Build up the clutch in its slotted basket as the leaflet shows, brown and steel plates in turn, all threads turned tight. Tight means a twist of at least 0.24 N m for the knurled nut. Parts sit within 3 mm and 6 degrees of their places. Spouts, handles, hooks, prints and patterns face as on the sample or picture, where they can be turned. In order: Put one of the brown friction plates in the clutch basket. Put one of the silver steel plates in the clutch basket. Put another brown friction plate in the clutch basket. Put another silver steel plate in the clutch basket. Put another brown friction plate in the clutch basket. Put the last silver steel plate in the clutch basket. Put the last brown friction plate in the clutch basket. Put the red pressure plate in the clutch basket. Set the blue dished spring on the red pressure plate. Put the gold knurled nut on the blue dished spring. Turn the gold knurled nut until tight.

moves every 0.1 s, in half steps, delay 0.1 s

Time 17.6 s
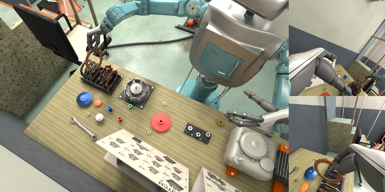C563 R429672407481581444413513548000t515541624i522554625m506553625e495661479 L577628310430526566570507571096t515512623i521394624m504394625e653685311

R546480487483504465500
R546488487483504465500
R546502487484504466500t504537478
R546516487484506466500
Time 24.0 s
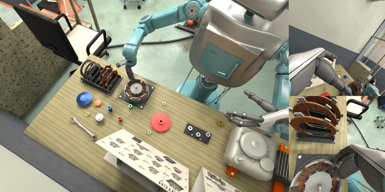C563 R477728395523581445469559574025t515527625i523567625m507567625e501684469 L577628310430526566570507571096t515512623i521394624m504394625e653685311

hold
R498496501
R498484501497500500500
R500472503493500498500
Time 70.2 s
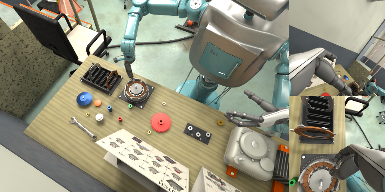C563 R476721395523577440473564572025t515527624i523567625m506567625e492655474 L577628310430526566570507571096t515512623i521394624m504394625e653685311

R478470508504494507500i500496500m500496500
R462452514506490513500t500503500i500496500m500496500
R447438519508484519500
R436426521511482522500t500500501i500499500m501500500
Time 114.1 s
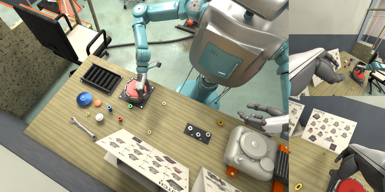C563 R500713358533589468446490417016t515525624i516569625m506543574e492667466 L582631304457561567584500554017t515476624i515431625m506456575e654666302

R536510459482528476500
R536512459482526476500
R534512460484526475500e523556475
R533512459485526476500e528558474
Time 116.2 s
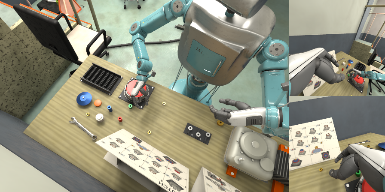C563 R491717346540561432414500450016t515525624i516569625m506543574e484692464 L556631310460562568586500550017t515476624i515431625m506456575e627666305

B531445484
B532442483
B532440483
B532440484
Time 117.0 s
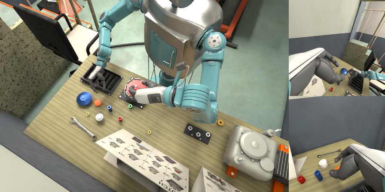C563 R427717371533561428409500458016t515525624i516569625m506543574e431692489 L488631329467562572591500542017t515476624i515431625m506456575e558666317

B526453487
L503500500 B523459489
B520465490
B516471492
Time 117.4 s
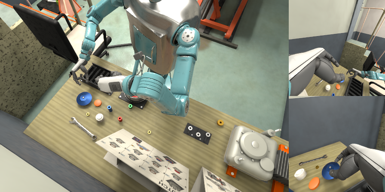C563 R401717384530561427407500462016t515525624i516569625m506543574e410692501 L460631339470562573593500538017t515476624i515431625m506456575e530666324

B512478494
B508486496
B504493498
hold
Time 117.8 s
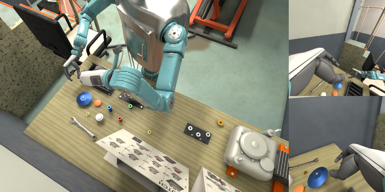C563 R388717390528561426407500464016t515525624i516569625m506543574e400692508 L446631345472562574593500536017t515476624i515431625m506456575e516666328

hold
hold
hold
R502504499 L496510501
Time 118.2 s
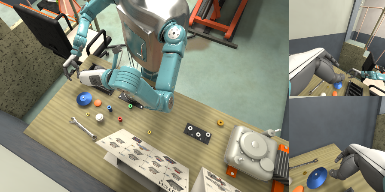C563 R388717391528561426407500464016t515525624i516569625m506543574e400692508 L446631345472562574593500536017t515476624i515431625m506456575e516666328

R503506495 L491522502
R505512490 L484542503
R507518486 L476560502
R510526484 L467578505
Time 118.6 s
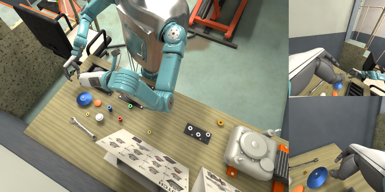C563 R389718390528561426407500464016t515525624i516569625m506543574e400693507 L445635345472562574593500536017t515476624i515431625m506456575e516669329

R512530480 L464590507
R513532478 L461598507
R515530477500502500500 L461598507
R515530477 L461598507
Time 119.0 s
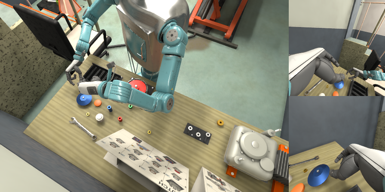C563 R391724386528561426407500464016t515525624i516569625m506543574e403698503 L437654346472562574593500536017t515476624i515431625m506456575e518680334

R513530478 L461598507
R510528481 L461598504
R508522485 L461598507
R506514492 L461596507
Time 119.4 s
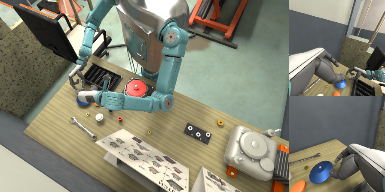C563 R394730381528561426406500465016t515525624i516569625m506543574e407702498 L429674347472561574593500536017t515476624i515431625m506456575e518690340

R502506496 L461598507
R500502497 L461598507500502500500
R502502496 L463598506
R502502499 L463596506
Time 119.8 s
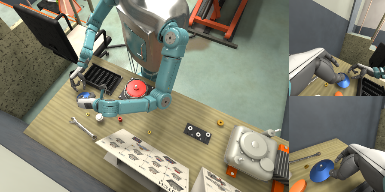C563 R395732380528561426406500465016t515525624i516569625m506543574e408703497 L420695349473561574594500535017t515476624i515431625m506456575e517697347

L461596507
L461598507
L463596506
L467584505
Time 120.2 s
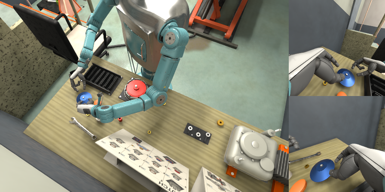C563 R395732379528561426406500465016t515525624i516569625m506543574e409703497 L412716350473561574594500534017t515476624i515431625m506456575e512701353

L471570503
L480548504
L488526502
L494512500
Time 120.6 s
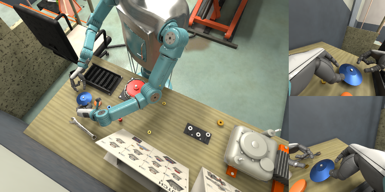C563 R395733380528561426406500465016t515525624i516569625m506543574e409703497 L406731351473561574594500534017t515476624i515431625m506456575e505701357

hold
L499502498
L500500500
hold
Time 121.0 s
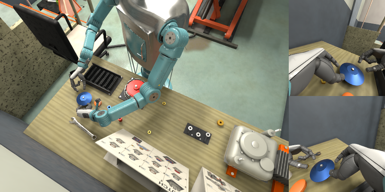C563 R395732379528561426406500465016t515525624i516569625m506543574e409703497 L406733351473561574594500535017t515476624i515431625m506456575e504701357

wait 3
R500506500 L500504500
R501512502503500500500 L500510500
R503518500e502500499 L501518502
R501522502e504504499 L501522502
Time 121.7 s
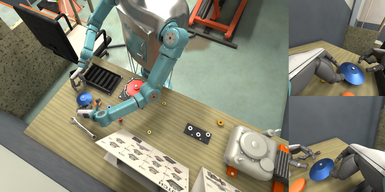C563 R395734380528562427406500465016t515525624i516569625m506543574e409704497 L406734351473561574594500535017t515476624i515431625m506456575e504701358

R501520502e507506502 L500520503
R501516502e507506502 L500516503
R502514499e506504498 L500516503
R502516496e508506494 L498518504
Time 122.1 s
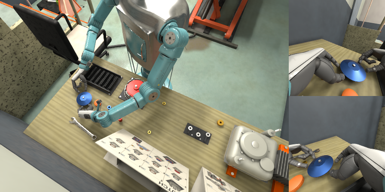C563 R395738380528562427406500465016t515525624i516569625m506543574e410705497 L406738351473561574594500535017t515476624i515431625m506456575e503702359

R503516492e508506491 L497514508
R504512489e508506488 L496510511
R505506488e505504488 L495506512
R504502486e502504487 L495502512
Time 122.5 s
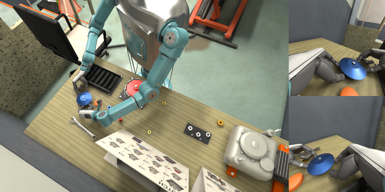C563 R396741378528562427406500465016t515525624i516569625m506543574e411706495 L405741353473561574594500535017t515476624i515431625m506456575e503702360

R502500487e502504487 L496500511
R502498490e502502490 L498498510
R502494496t500499500e499500496 L498494507
R502490499e497498500 L498490504
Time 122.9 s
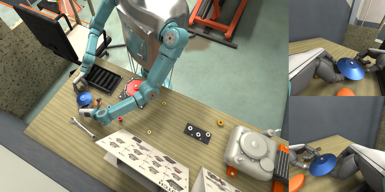C563 R397741376528562427406500465016t515525624i516569625m506543574e412706492 L404741355473562574594500535017t515476624i515431625m506456575e503703361

R502486499t501500500e496496501 L500488500
R502484499m500500499e494494500 L500486500t500499500
R500484500e493496501 L500484500
R500484500m500500498e494496502 L500484500
